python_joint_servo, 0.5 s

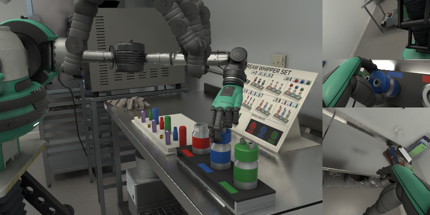R joints 120 96 -73 121 -91 101 -146, 339 -404 397, -1 0 -100, 98 -19 -1, 96, tips 15 -12 123, 21 106 124, 4 106 125, -13 107 122, -28 104 102. L joints 86 18 -83 38 119 -97 -102, 555 118 136, 0 -1 -100, 55 84 0, 52, tips 16 -13 125, 24 -80 125, 6 -80 125, -10 -42 56, -22 -41 51. Torso joints 346. Base. Camera 351 -692 426, 5 97 -25, 100 -6 -3
right.servo_j([2.099, 1.667, -1.269, 2.115, -1.580, 1.755, -2.550])
right.gripper.move(0.096)
right.move_thumb(0.015, -0.012, 0.123)
right.move_index(0.021, 0.106, 0.124)
right.move_middle(0.004, 0.106, 0.125)
right.move_ring(-0.013, 0.107, 0.122)
right.move_little(-0.028, 0.104, 0.102)
left.servo_j([1.502, 0.313, -1.448, 0.667, 2.073, -1.687, -1.775])
left.gripper.move(0.052)
left.move_thumb(0.016, -0.013, 0.125)
left.move_index(0.024, -0.080, 0.125)
left.move_middle(0.006, -0.080, 0.125)
left.move_ring(-0.010, -0.042, 0.056)
left.move_little(-0.022, -0.041, 0.051)
torso.move(0.346)
base.move(0.000, 0.000, 0.000)

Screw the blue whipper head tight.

right.servo_j([2.101, 1.666, -1.266, 2.114, -1.579, 1.758, -2.550])
left.servo_j([1.480, 0.623, -1.454, 1.168, 2.032, -1.253, -1.110])
left.gripper.move(0.064)
left.move_thumb(0.016, -0.007, 0.124)
left.move_index(0.023, -0.087, 0.125)
left.move_middle(0.006, -0.087, 0.125)
left.move_ring(-0.010, -0.040, 0.060)
left.move_little(-0.021, -0.039, 0.054)
torso.move(0.345)
